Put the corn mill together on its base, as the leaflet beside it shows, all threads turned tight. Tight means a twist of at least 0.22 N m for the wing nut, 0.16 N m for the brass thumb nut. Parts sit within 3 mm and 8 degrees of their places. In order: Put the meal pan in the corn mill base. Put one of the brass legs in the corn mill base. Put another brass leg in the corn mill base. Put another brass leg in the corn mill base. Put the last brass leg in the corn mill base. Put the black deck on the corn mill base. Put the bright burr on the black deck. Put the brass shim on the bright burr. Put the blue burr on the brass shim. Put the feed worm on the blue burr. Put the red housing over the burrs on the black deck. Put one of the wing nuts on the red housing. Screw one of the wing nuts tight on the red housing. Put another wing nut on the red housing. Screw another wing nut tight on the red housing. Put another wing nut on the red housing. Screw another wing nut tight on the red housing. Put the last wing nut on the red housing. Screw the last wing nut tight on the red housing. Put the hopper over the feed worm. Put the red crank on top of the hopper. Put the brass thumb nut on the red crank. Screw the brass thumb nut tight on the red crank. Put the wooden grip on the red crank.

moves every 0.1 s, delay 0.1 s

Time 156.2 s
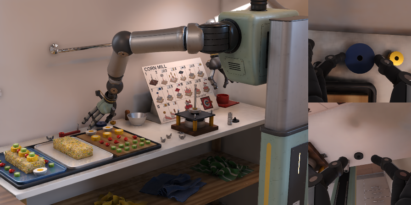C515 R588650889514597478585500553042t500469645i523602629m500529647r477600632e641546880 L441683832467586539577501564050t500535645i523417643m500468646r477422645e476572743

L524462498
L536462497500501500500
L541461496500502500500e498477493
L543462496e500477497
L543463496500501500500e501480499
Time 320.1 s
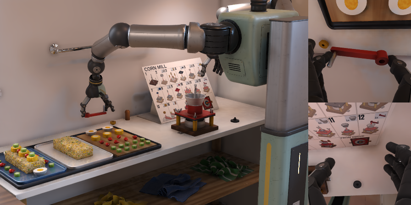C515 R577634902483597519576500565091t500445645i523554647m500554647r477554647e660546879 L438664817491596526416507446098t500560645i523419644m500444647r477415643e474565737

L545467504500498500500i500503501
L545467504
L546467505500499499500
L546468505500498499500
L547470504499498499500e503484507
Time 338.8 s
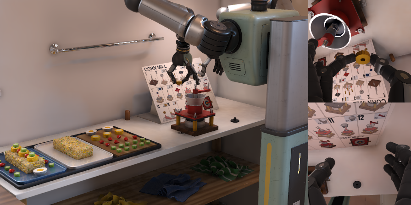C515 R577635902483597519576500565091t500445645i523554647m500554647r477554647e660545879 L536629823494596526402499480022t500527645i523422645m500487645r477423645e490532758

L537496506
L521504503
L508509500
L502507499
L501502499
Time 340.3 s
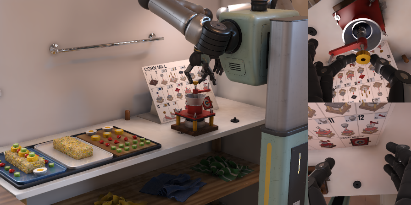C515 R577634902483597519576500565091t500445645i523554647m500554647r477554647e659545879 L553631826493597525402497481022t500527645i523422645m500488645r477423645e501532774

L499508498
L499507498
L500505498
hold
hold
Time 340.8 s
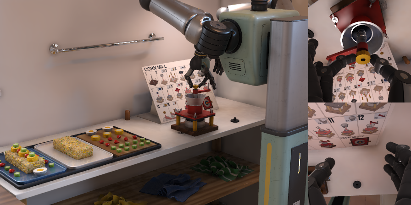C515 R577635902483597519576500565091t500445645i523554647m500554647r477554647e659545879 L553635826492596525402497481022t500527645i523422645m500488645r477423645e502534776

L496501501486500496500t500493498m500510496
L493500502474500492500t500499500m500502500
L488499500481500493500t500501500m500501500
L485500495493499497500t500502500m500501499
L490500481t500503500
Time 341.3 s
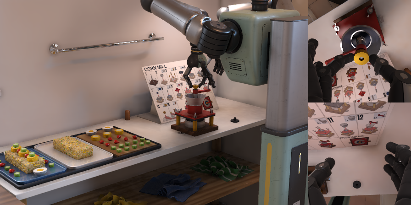C515 R577635902483597519576500565091t500445645i523554647m500554647r477554647e659545879 L552635827500600501402500482026t500526645i523422645m500482646r477423645e502536777

L499500471t500503500m500508498
L514500480m500511497
L527500498t500501500i500494497m500503499r500494497e517498516
L520500517t500499500i500486492m500494500r500485492
L503499529t500498500i500484490m500492501r500483491
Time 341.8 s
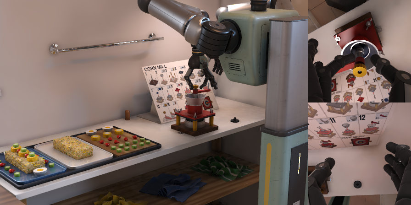C515 R576634901483597519575500566091t500445645i523554647m500554647r477554647e659545879 L555636819500600501402500481027t500529645i523421645m500485645r477422645e502535777

L494499532t500497500i500487491r500484490
L493498533501501499500t500491499i500490493
L484499517t500488499i500494496r500495496
L475499498t500494500i500495497m500499501r500497497
R500498497 L482499480t500498500i500497498r500497497
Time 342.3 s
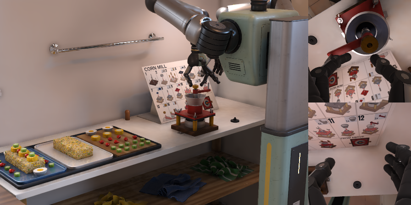C515 R577635902483597519576500565091t500445645i523554647m500554647r477554647e659545879 L552636834500600499402500481033t500527645i523401632m500477646r477401633e507536782

L496499468i500498498r500497497
L504499465r500497498e489497487
L508500465e492497490
L518500481m500508498r500496496e503499503
L527500499m500503499r500498498
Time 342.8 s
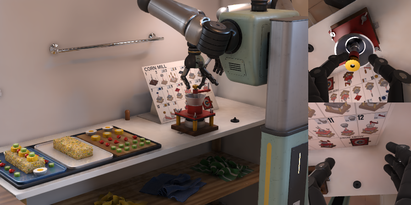C515 R577635902483597519576500565091t500445645i523554647m500554647r477554647e660545879 L550636820500600500402500481034t500525645i523398630m500474647r477400632e500535774

L518500517m500501500r500498498
L503499529m500499500
L495499532
L494499536
L485500520t500489498
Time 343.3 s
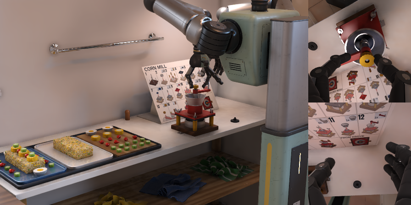C515 R576634901483597519576500566091t500445645i523554647m500554647r477554647e659545879 L555635828499600500402499480041t500534646i523398630m500476646r477398629e507536781

L475499500t500494499
L482498480t500498499e483496483
L495499467
L504500464t500501500
L508501466m500505499
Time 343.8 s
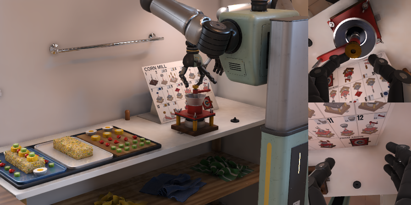C515 R577635902483597519576500565091t500445645i523554647m500554647r477554647e660545879 L548635828500600501402500481036t500525645i523398630m500471647r477397629e502535776

L518500481m500508499
L527500500m500503500
L518500517m500501500
L503499528
L495499532e512500511
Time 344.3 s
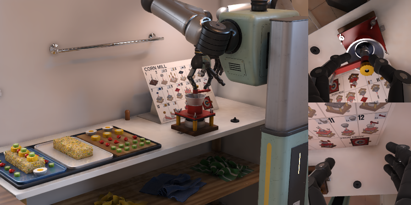C515 R577635902483597519576500565091t500445645i523554647m500554647r477554647e659545879 L557636822499600500402499481032t500526645i523398630m500476647r477397629e504536779

L493498536t500493499e512499510
L485499519t500488498
L475499499t500494499
L482499480t500498500
L495499467
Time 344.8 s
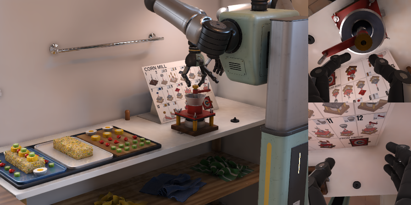C515 R577635903483597519576500565091t500445645i523554647m500554647r477554647e660545879 L550636834500600499402500481031t500525645i523398630m500476647r477397629e506536780

L504499464t500501500
L508500466
L518500482m500508498
L527500500m500503499e517499516
L519500517m500501500e518499517
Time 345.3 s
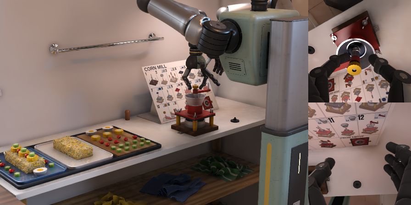C515 R577634902483597519576500565091t500445645i523554647m500554647r477554647e659545879 L552636819500600500402500481032t500526645i523398630m500476647r477397629e500535775

L503499528m500499500e514501513
L494499532
L493499536t500493499
L485500519t500488498
L475499500t500494499
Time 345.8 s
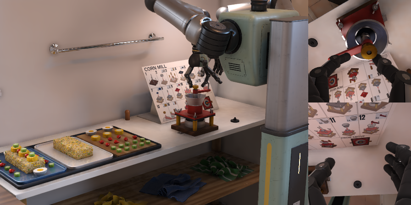C515 R576634902483597519576500566091t500445645i523554647m500554647r477554647e659545879 L554636832500600500402500481037t500530645i523398630m500476646r477397629e508536782

L481498480t500498500
L495499467
L504499464t500501500
L508501466m500505499e493497491
L519500481m500509499
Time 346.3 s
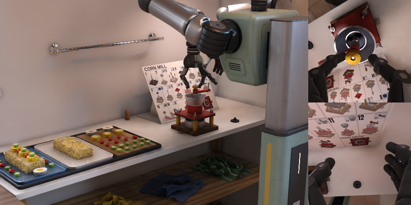C515 R577634902483597519576500565091t500445645i523554647m500554647r477554647e660545879 L549636823500600500402500481038t500525645i523398630m500469647r477397629e500535775

L527500499m500503500
L518500517
L503499529
L494499532
L493499536t500493499
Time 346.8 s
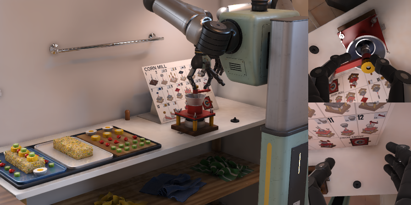C515 R577635902483597519576500565091t500445645i523554647m500554647r477554647e659546879 L556636824499600498402498480038t500532646i523398630m500477646r477397629e506535780

L485500520t500489498
L475499500t500494499
L482498480t500498500e483496483
L496499467e485495484
L504499463
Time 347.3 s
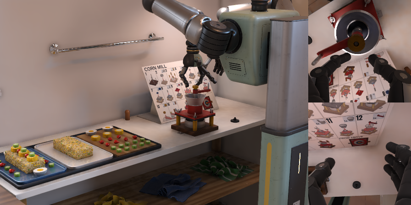C515 R577635903483597519576500565091t500445645i523554647m500554647r477554647e660545879 L548636831500600500402500481031t500525645i523398630m500477646r477397629e504535778

L508500465
L518500482m500507498
L527500500m500502500
L518500517
L503500528
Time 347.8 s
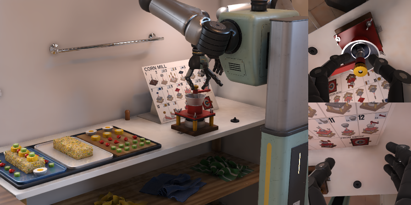C515 R577634902483597519576500565091t500445645i523554647m500554647r477554647e659545879 L556636820500600500402500481031t500525645i523398630m500476646r477397629e503535777

L495499532
L494499536
L485500519t500489498e500499500
L475499499t500494499e487496487
L482498480t500498500
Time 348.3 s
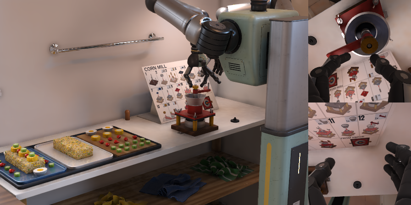C515 R577635902483597519576500565091t500445645i523554647m500554647r477554647e659545879 L552637834500600499402500481033t500527645i523398630m500476647r477397629e508536782

L496499468
L504499465t500501500
L508501466
L518500481m500508498
L528500496m500503499
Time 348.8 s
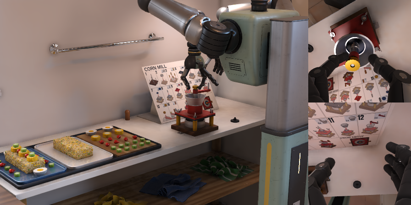C515 R577634902483597519576500565091t500445645i523554647m500554647r477554647e660545879 L550636820500600500402500481034t500525645i523398630m500474647r477397629e500535774

L520500502m500501500
L508499501m500499500
hold
hold
hold
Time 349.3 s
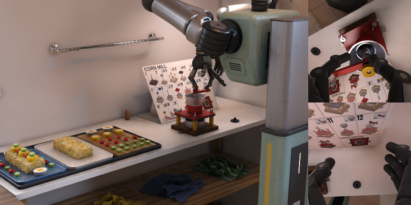C515 R577635902483597519576500565091t500445645i523554647m500554647r477554647e659545879 L558636820500600500402500481032t500526645i523398630m500476647r477397629e504535778

L500500499
hold
L500501499
L499500499
hold
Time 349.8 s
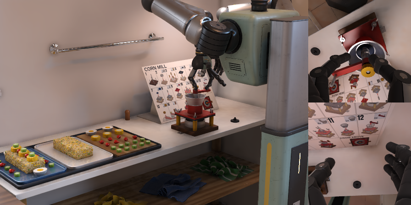C515 R577635902483597519576500565091t500445645i523554647m500554647r477554647e659545879 L558637820500600500402500481032t500526645i523398630m500476646r477397629e504535778

hold
hold
L498499513
L495499527e511498509
L494500532
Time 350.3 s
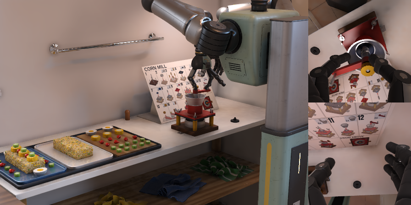C515 R577635902483597519576500565091t500445645i523554647m500554647r477554647e659545879 L557636822500600500402500481032t500526645i523398630m500476646r477397629e505536779

L494499537t500494499
L485500520t500490498
L475499499t500495499
L482498480t500498500
L496499467
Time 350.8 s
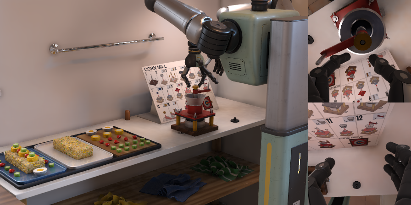C515 R577635903483597519576500565091t500445645i523554647m500554647r477554647e660545879 L548637833500600499402500481032t500525645i523398630m500476646r477397629e504535778

L505499464t500501500
L508501466m500506499
L518500481m500509499
L527500500m500503500e517499516
L518500517e519499518
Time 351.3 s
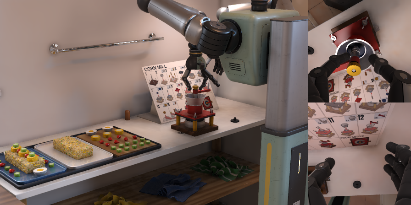C515 R577634902483597519576500565091t500445645i523554647m500554647r477554647e660545879 L552637819500600500402500481033t500526645i523398630m500476647r477397629e501535775

L503499528e515501514
L495499532t500499500
L494498536t500493499
L485499519t500489499
L474499499t500494499
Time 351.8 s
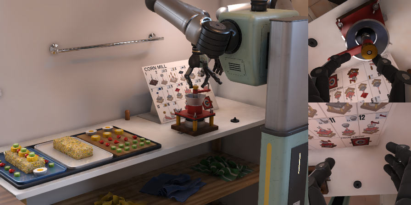C515 R576635902483597519576500566091t500445645i523554647m500554647r477554647e659545879 L554637832500600500402500481036t500530645i523398630m500476647r477397629e509535782

L482499480t500498500
L496499468
L504499464t500501500
L507501466e492497490
L518500480m500508498
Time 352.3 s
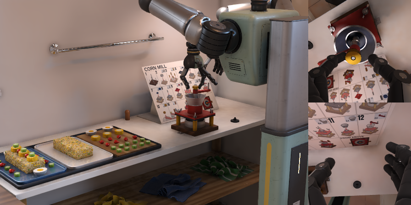C515 R577635902483597519576500565091t500445645i523554647m500554647r477554647e660545879 L549637824500600500402500481038t500525645i523398630m500469648r477397629e501535775

L527500499m500503499
L518500517
L503499528
L495499532
L494499536t500493499
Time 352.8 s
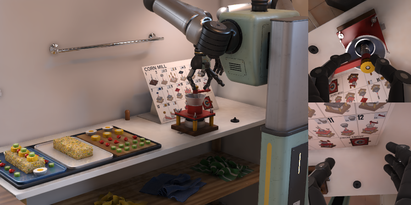C515 R577635902483597519576500565091t500445645i523554647m500554647r477554647e659546879 L556637824499600499402498480038t500532646i523398630m500477646r477397629e506535780

L485500520t500489498
L474499499t500494499e487497488
L482498480t500498500
L496499467
L504500464t500501500
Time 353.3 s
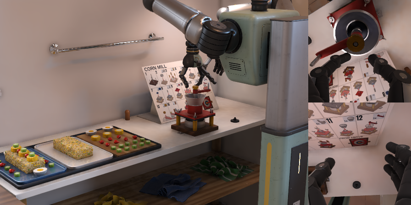C515 R577635902483597519576500565091t500445645i523554647m500554647r477554647e660545879 L548637829500600500402500481031t500525645i523398630m500476647r477397629e502535777

L507500466
L518500482m500508499
L527500499m500503500
L518500516m500501500
L503499528m500499500e514500513
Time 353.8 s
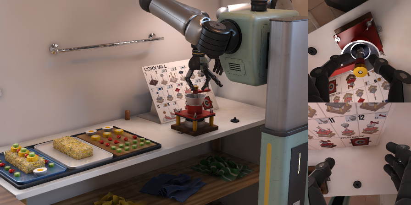C515 R577634902483597519576500565091t500445645i523554647m500554647r477554647e659545879 L556637820500600500402500481031t500526645i523398630m500477647r477397629e503535777

L495499532e513500511
L494499536t500493499e511502510
L484500519t500489498
L474499499t500494499
L482498480t500498500
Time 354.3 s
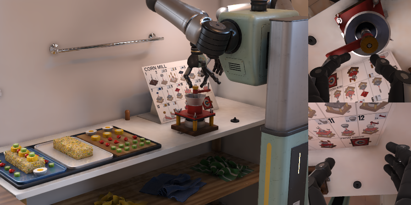C515 R577635902483597519576500565091t500445645i523554647m500554647r477554647e659545879 L552637834500600499402500481033t500527645i523398630m500476647r477397629e508535782

L497499470
L507499479t500501500
L510500492m500504499
L509500499m500507499
L505500501
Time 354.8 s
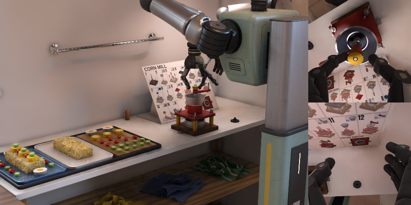C515 R577634902483597519576500565091t500445645i523554647m500554647r477554647e660545879 L551637826500600500402500481034t500525645i523398630m500474647r477397629e503535778

L502500500m500501500
hold
hold
hold
hold
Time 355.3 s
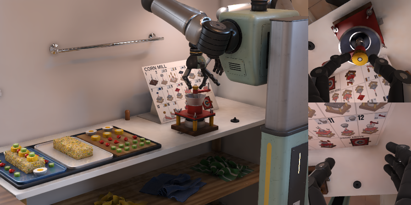C515 R577635902483597519576500565091t500445645i523554647m500554647r477554647e659545879 L552637826500600500402500481032t500526645i523398630m500476647r477397629e504535778

hold
L500499498t500497500m500504500
Lt500496500m500505500
L500499498500501500500t500496500m500505500
Lt500496500m500505500
Lt500498499m500505498
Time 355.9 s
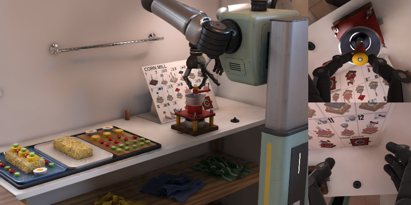C515 R577635902483597519576500565091t500445645i523554647m500554647r477554647e659545879 L552637826500600500402500482025t500523645i523398630m500480647r477397629e504535778

L500500498500501500500t500490497i500504503m500515494r500504504
L500500498500505500500t500484494i500506505m500525489r500506505
L500499498500510500500t500481492i500506505m500527487r500506505
L500499498501514500500i500506505m500527488r500506505e502495499
L500499498501515500500t500481493i500507505r500506505
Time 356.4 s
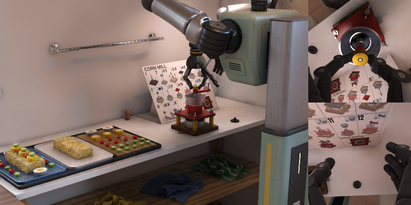C515 R577635902483597519576500565091t500445645i523554647m500554647r477554647e659545879 L552637826500600500400500493021t500521644i523404634m500483646r477403634e504535778

L500499498500516500500t500482493i500507505r500507505
L500499498500517500500i500507504r500506504
L500499499500516500500i500507504
L500499499500515500500i500507504r500505503
L500499498500512500500i500507504r500505503
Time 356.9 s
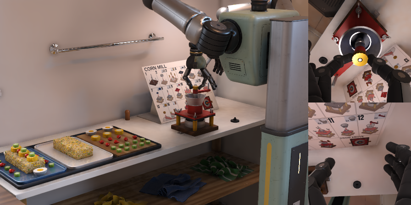C515 R577635902483597519576500565091t500445645i523554647m500554647r477554647e659545879 L552637826500600500403500522021t500521644i523414641m500482646r477411640e505533778

L500499498500508500500i500507503m500527487r500505503
L500499498500506500500
L500499498500506500500
L500499498500506500500
L500499498500499500500
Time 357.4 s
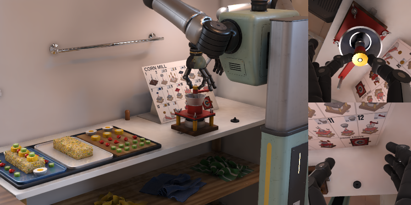C515 R577635902483597519576500565091t500445645i523554647m500554647r477554647e659545879 L552637826500600500407500536021t500521644i523422645m500482646r477416643e505532778

hold
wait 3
Lt500485495m500522491r500501500
L498496498t500494498m500509497
L494487496t500501500m500500501r500499500
L487481493m500500499
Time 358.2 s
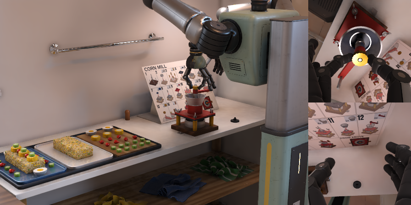C515 R577635902483597519576500565091t500445645i523554647m500554647r477554647e659545879 L552637826501600500406501534022t500521644i523422645m500482646r477417643e505532777

L471490487t500502500m500502499
L456506481t500503500i500497499m500500499r500499499
L451516480t500507500i500487493m500493500r500495497e473508472
L452519482t500510501i500483491m500490500r500488491e477509474
L453520486t500512501i500484490m500488500e478512476
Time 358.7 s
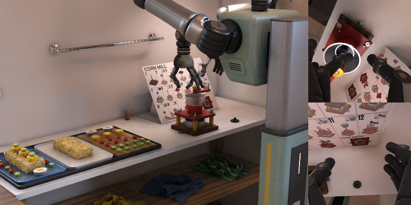C515 R577635902483597519576500565091t500445645i523554647m500554647r477554647e659545879 L534636819501600500406501534027t500524644i523418643m500479646r477414642e494531765

L452520490t500508500i500488491e481513479
L452520496t500504500i500495496r500494496e486513485
L451521501i500497498e489514490
L451521507i500496497e493515498
L452521512501500500500i500496496r500494495e493522501
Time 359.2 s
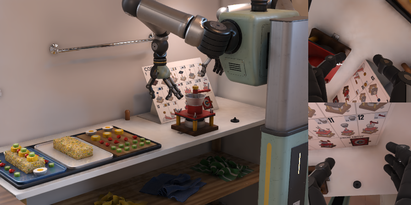C515 R577635902483597519576500565091t500445645i523554647m500554647r477554647e660545879 L505649816501600499406501534049t500534645i523401633m500467646r477404635e484540755

L454520515502498500500r500494495e493527503
L454521517503494500500i500497497
L456520522506486500500i500498498
L460518526508478499500
L466516533510473499500
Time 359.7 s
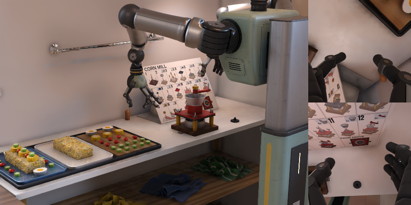C515 R577635902483597519576500565091t500445645i523554647m500554647r477554647e660545879 L482660824501600504403501524049t500534645i523401632m500467646r477398630e482551756

L473515540511470500500
L483511546511470502500i500497498
L491508550510471502500
L500504549507479502500i500496496
L506501546505486502500i500497497
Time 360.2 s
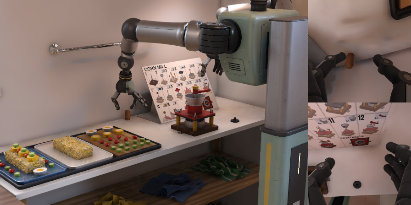C515 R577635902483597519576500565091t500445645i523554647m500554647r477554647e660545879 L468668847494598520404500471049t500534645i523401632m500467646r477398630e486565765

L509499536
L507498523
L504498511
L502498504
L501499500501499500500
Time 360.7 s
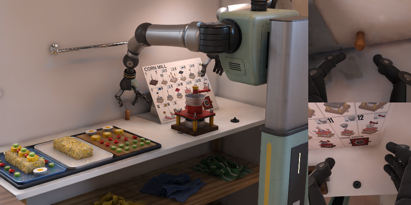C515 R577635902483597519576500565091t500445645i523554647m500554647r477554647e660545879 L470669864490597523409500459049t500534645i523398629m500467646r477398630e497570780

hold
hold
hold
hold
hold
L501498497
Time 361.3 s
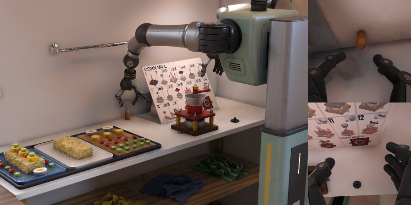C515 R577635902483597519576500565091t500445645i523554647m500554647r477554647e660545879 L470669865489597524409500459049t500534645i523398629m500467646r477398630e497571780

hold
L500498498
hold
hold
L500510498t500499500m500501500
L500522499t500495500m500505500
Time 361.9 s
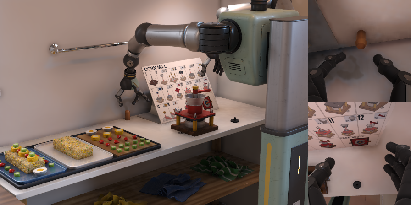C515 R577635902483597519576500565091t500445645i523554647m500554647r477554647e660545879 L470668865489597524409500459049t500534645i523398629m500467646r477398630e497570780

L500526499
L499523499t500495500m500505500
L500518499t500495500m500505500
L501513498t500495500m500505500
L501506498t500495500m500504500
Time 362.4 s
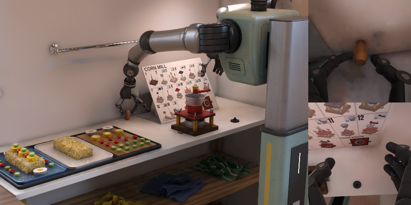C515 R577635902483597519576500565091t500445645i523554647m500554647r477554647e660545879 L470681865489597524409500459038t500529645i523398629m500473646r477398630e502579783

Lt500495500m500504500
Lt500495500m500504500
Lt500495500m500504500
Lt500495500m500504500
Lt500496500m500504500
